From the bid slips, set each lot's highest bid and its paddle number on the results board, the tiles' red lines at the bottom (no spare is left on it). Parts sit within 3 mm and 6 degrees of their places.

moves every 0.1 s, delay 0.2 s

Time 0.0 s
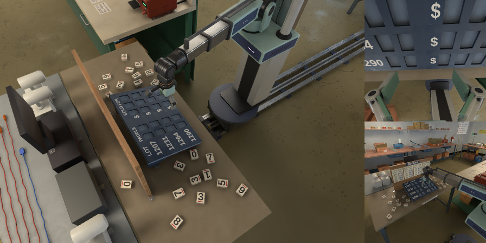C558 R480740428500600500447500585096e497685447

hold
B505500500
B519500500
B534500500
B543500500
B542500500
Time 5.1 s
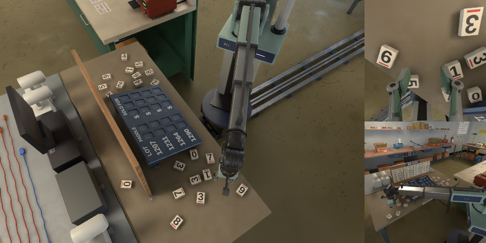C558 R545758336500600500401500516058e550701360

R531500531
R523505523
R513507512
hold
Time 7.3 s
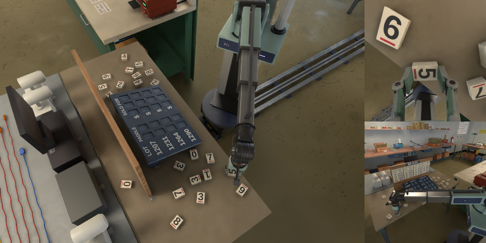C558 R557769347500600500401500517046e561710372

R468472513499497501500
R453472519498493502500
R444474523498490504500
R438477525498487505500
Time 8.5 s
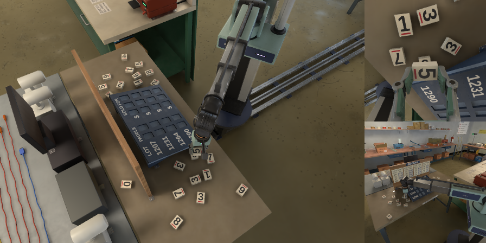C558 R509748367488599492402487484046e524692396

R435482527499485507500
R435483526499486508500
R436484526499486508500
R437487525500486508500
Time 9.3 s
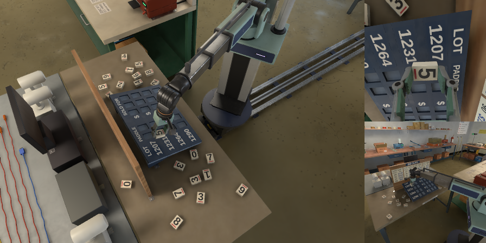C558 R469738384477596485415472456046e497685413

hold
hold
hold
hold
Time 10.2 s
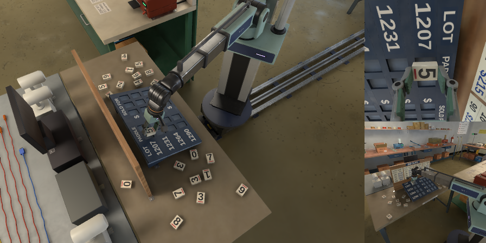C558 R460740387473595484419469450046e491687416

R497511498
R498509499
R498507499500500500510
R498505499500500500506
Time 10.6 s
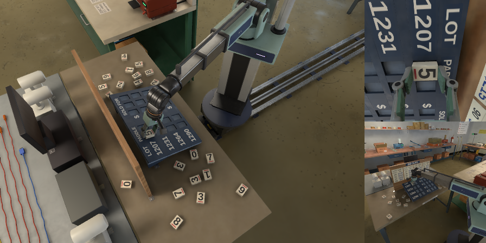C558 R459744386474595484420469449046e489691415

hold
hold
hold
hold
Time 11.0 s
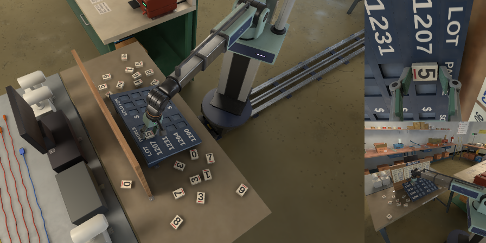C558 R458746385474595484420469449056e488692414

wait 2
R502493502
R502485506
R496479519500501499500
R488476532500503498494
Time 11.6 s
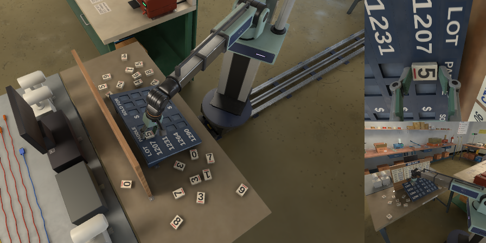C558 R458745386474595484420469449052e489692414

R478479546500506497500
R472481554499509495500
R468485559500511494500
R466488561500512494500
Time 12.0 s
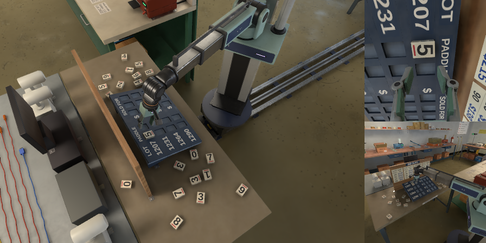C558 R454738397475596485417471453046e486686422

R465491561500513494500
R465494561500513494500
R464499562501513493500
R464503562501513493500
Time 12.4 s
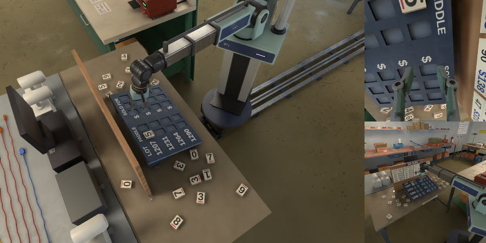C558 R441734419481597488408478467046e471681442

R464508561501513494500
R465513561502513494500
R466518559502513494500
R466522558502514494500
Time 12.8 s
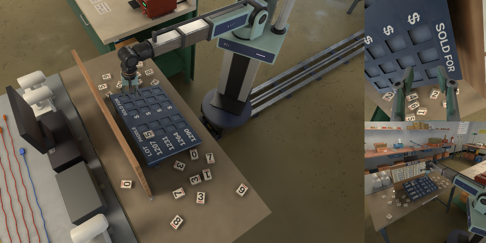C558 R431735437486599491403484479046e461681455

R467526557502514495500
R467529557502514495500
R468531556503513495500
R468532555503513495500
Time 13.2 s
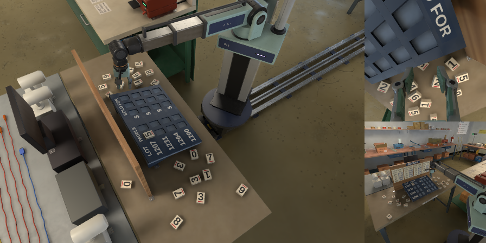C558 R420743457492599494401491494046e448686469

R471534552503513495500
R473534547503512495500
R481530535502510496500
R487523522502507498500
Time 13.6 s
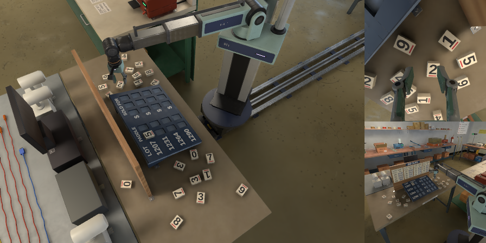C558 R410753475497600498400497509046e436695483

R494514511501504499500
hold
R499502501
hold
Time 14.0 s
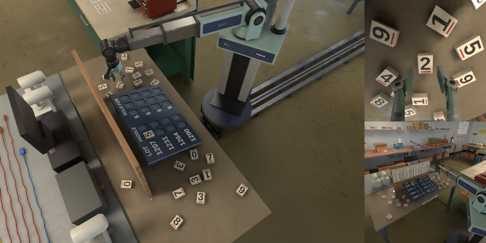C558 R405761482500600500401500517046e429703490

hold
R500510499500501500500
R501519499
R501523499
R501521500500501500500
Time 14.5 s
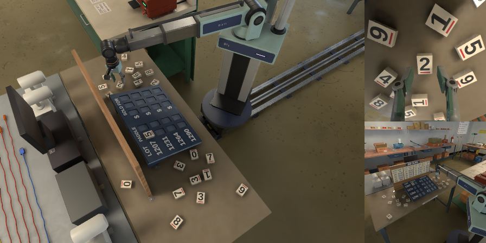C558 R405762482500600500402500518046e429704490

R500513500
R500507500
hold
R500501500500500500460
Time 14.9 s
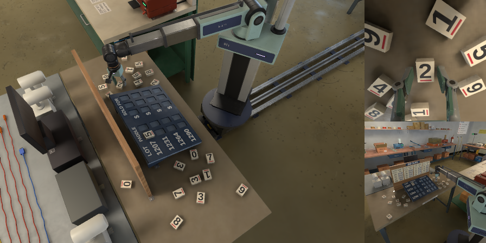C558 R406769482500600500402500519046e429709490

R500500500500500500460
R500500500500500500460
hold
R500500500500500500467
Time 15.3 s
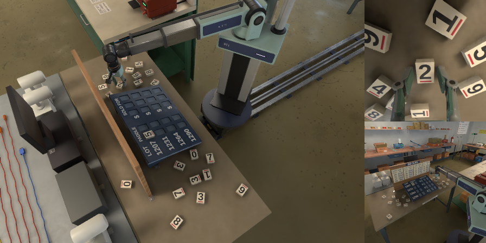C558 R406769482500600500402500519033e429710490

hold
R500499500
R500492500
R501483498
R506469490500501501500
R512457480500504501500
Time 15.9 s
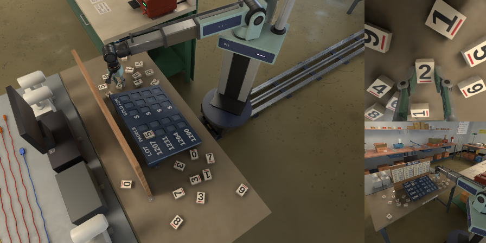C558 R405769482500600500402500519033e429710490

R519452467499508502500
R524453459497512504500
R528457452496514504500
R530460449496516505500
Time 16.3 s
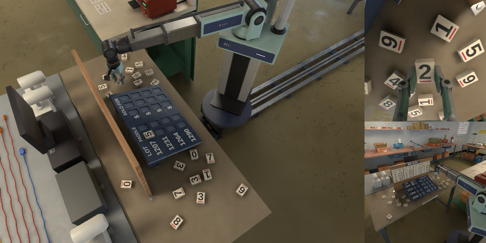C558 R409756477499600500403499523033e433699486

R532464446495516504500
R533467444495517504500
R534472442495517504500
R534477441495517504500
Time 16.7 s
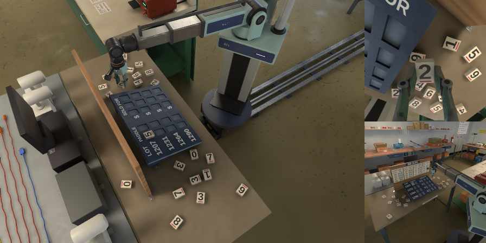C558 R418743460493600496408495539033e445687473

R535483440494516504500
R535487439494516504500
R536494438493516504500
R536500438493516504500
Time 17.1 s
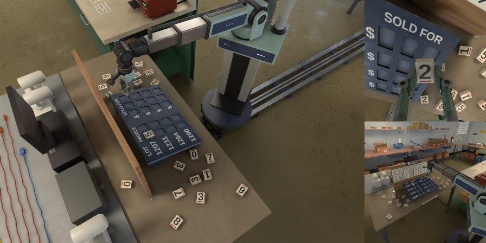C558 R431734438486599492419494558033e461680455

R536506438493516503500
R536510439493516503500
R533514440493516503500
R529516445493515503500
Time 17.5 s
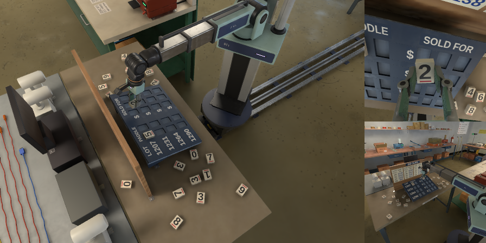C558 R443734417480597488432495573033e474681439

R521517457494512502500
R513516471495509501500
R506511485
hold
